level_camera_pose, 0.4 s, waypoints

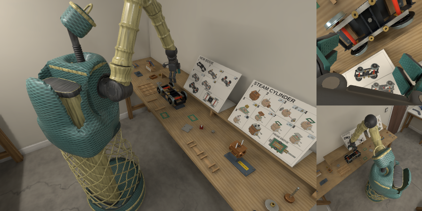R 116 648 1238, 16 98 13, 35 -18 92, 112. Base. Camera 883, -2 60 80, 100 4 0
R529662559516598513535482592112 B500500500

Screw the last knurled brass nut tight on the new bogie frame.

R525652556522595521515475596112
